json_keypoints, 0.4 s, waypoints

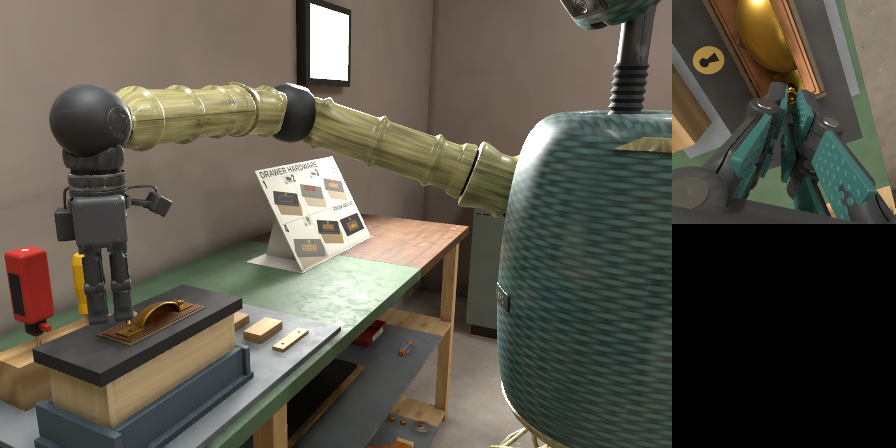R 748 156 996, 0 0 -100, -40 92 0, 8. Base. Camera 449 764 1257, 2 -97 -24, -100 -2 1
{"arm": {"points": [748.1, 155.3, 1116.2, 753.6, 142.8, 996.2, 742.5, 168.2, 996.2]}, "base": [0.0, 0.0, 0.000]}

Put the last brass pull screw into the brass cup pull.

{"arm": {"points": [747.7, 155.2, 1110.2, 751.6, 145.3, 990.3, 743.6, 163.6, 990.2]}, "base": [-0.1, 0.0, 0.000]}
